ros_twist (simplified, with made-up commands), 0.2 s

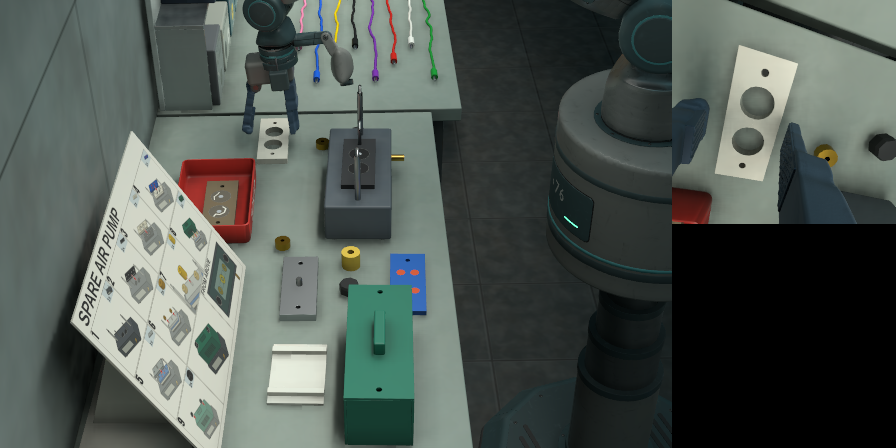R 544 -378 39, -9 3 -100, -95 31 10, 68. Camera 965 1348 1146, -22 -77 -60, -95 30 -2

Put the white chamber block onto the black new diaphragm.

twist: {linear: {x: 0.005, y: 0.001, z: -0.079}, angular: {x: 0.00, y: 0.00, z: 0.00}}
gripper: {position: 0.068}
